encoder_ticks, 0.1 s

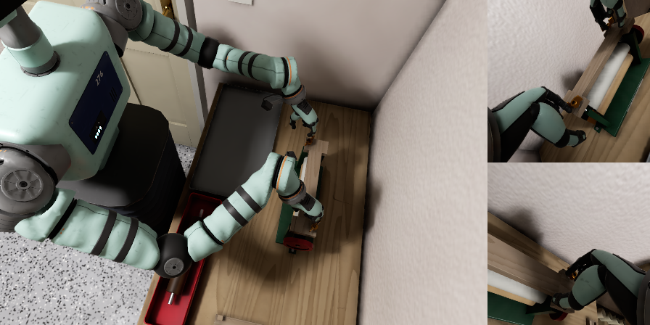R joints 55 16 -40 78 49 -112 103, 581 -72 976, 0 0 -100, 94 -34 0, 23, tips 12 14 104, 13 64 106, 5 37 62. L joints 35 28 -18 98 62 -96 40, 543 180 977, 0 -1 -100, -94 35 0, 24, tips 13 -14 104, 13 -65 105, 6 -36 62. Torso joints 335. Base. Camera 454 -355 1795, -7 44 -90, 98 19 2
2675,2227,1591,2937,2602,771,3218,23,12,14,104,13,64,106,5,37,62,2446,2371,1848,3158,2754,961,2506,24,13,-14,104,13,-65,105,6,-36,62,335,0,0,2048

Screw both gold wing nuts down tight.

2674,2227,1592,2938,2603,768,3219,23,12,14,104,13,64,106,5,37,62,2446,2371,1848,3159,2753,960,2507,24,14,-14,104,13,-64,105,6,-36,61,335,0,0,2048
